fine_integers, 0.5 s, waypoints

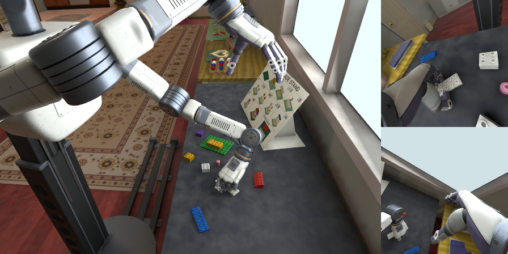R 619 76 491, 0 0 -100, 100 0 0, 96, tips 15 -12 123, 21 106 124, 4 106 125, -13 107 122, -28 104 102. L 556 140 -4, 0 0 -100, 52 85 0, 16, tips 17 -25 107, 18 -67 108, 6 -44 67, -9 -40 59, -21 -40 54. Base. Camera 663 -511 734, -28 77 -57, 95 31 -6
61934,7629,49103,-22208,-22217,-1,9600,1493,-1202,12307,2112,10563,12425,394,10632,12533,-1255,10667,12163,-2814,10435,10223,55576,14050,-419,-8469,-30192,-44,1570,1708,-2464,10663,1765,-6693,10751,621,-4376,6663,-945,-3986,5913,-2090,-4016,5372,0,0,0

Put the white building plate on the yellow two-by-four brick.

61966,7632,49061,-22208,-22209,4,9600,1492,-1200,12307,2112,10562,12425,393,10631,12533,-1256,10666,12164,-2814,10435,10224,55405,14253,706,-8468,-30177,-45,52,1680,-2770,10525,1788,-6161,10613,621,-4427,6337,-1039,-4153,5689,-2109,-4119,5149,7,-23,2
